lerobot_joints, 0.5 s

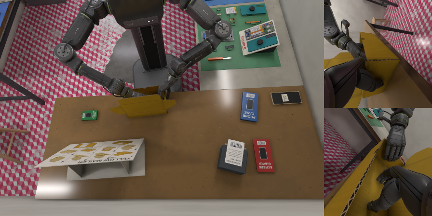R joints 84 40 -107 97 93 -32 -31, 526 -72 15, 18 -1 -98, 18 98 2, 56, tips 10 4 104, 17 72 105, 3 73 105, -11 74 102, -23 76 91. L joints 56 46 -75 112 45 -40 -29, 528 72 35, 64 3 -77, -4 100 1, 8, tips 13 -35 104, 18 -56 105, 3 -57 105, -11 -56 102, -23 -58 92. Torso joints 663. Base. Camera 1021 98 1089, -38 -5 -92, 12 99 -11
{"right_j1.pos": 84.4, "right_j2.pos": 40.0, "right_j3.pos": -106.6, "right_j4.pos": 96.6, "right_j5.pos": 93.0, "right_j6.pos": -31.8, "right_j7.pos": -31.1, "right_grip.pos": 70, "right_thumb_x.pos": 9.8, "right_thumb_y.pos": 3.9, "right_thumb_z.pos": 104.4, "right_index_x.pos": 16.6, "right_index_y.pos": 72.4, "right_index_z.pos": 105.1, "right_middle_x.pos": 3.1, "right_middle_y.pos": 73.4, "right_middle_z.pos": 104.9, "right_ring_x.pos": -10.6, "right_ring_y.pos": 73.6, "right_ring_z.pos": 101.9, "right_little_x.pos": -23.0, "right_little_y.pos": 75.5, "right_little_z.pos": 91.5, "left_j1.pos": 56.0, "left_j2.pos": 46.1, "left_j3.pos": -75.3, "left_j4.pos": 112.3, "left_j5.pos": 44.9, "left_j6.pos": -40.1, "left_j7.pos": -28.9, "left_grip.pos": 10, "left_thumb_x.pos": 12.5, "left_thumb_y.pos": -35.5, "left_thumb_z.pos": 103.6, "left_index_x.pos": 17.6, "left_index_y.pos": -56.4, "left_index_z.pos": 104.9, "left_middle_x.pos": 3.3, "left_middle_y.pos": -56.5, "left_middle_z.pos": 104.5, "left_ring_x.pos": -10.8, "left_ring_y.pos": -55.9, "left_ring_z.pos": 102.1, "left_little_x.pos": -23.0, "left_little_y.pos": -57.7, "left_little_z.pos": 91.8, "t1.pos": 662.6, "forward.pos": 0.0, "left.pos": 0.0, "turn_left.pos": 0.0}

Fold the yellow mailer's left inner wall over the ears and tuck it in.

{"right_j1.pos": 83.7, "right_j2.pos": 39.5, "right_j3.pos": -106.8, "right_j4.pos": 95.6, "right_j5.pos": 93.4, "right_j6.pos": -31.8, "right_j7.pos": -32.0, "right_grip.pos": 51, "right_thumb_x.pos": 12.7, "right_thumb_y.pos": 8.9, "right_thumb_z.pos": 104.1, "right_index_x.pos": 17.6, "right_index_y.pos": 71.5, "right_index_z.pos": 104.9, "right_middle_x.pos": 3.1, "right_middle_y.pos": 72.8, "right_middle_z.pos": 105.0, "right_ring_x.pos": -10.6, "right_ring_y.pos": 73.8, "right_ring_z.pos": 101.9, "right_little_x.pos": -22.9, "right_little_y.pos": 75.6, "right_little_z.pos": 91.9, "left_j1.pos": 52.8, "left_j2.pos": 44.3, "left_j3.pos": -75.2, "left_j4.pos": 110.7, "left_j5.pos": 36.6, "left_j6.pos": -39.2, "left_j7.pos": -26.8, "left_grip.pos": 0, "left_thumb_x.pos": 13.8, "left_thumb_y.pos": -41.5, "left_thumb_z.pos": 101.6, "left_index_x.pos": 17.5, "left_index_y.pos": -54.6, "left_index_z.pos": 104.5, "left_middle_x.pos": 3.3, "left_middle_y.pos": -56.6, "left_middle_z.pos": 104.6, "left_ring_x.pos": -10.7, "left_ring_y.pos": -54.2, "left_ring_z.pos": 101.8, "left_little_x.pos": -23.1, "left_little_y.pos": -57.0, "left_little_z.pos": 91.7, "t1.pos": 661.8, "forward.pos": 0.0, "left.pos": -0.1, "turn_left.pos": 0.0}
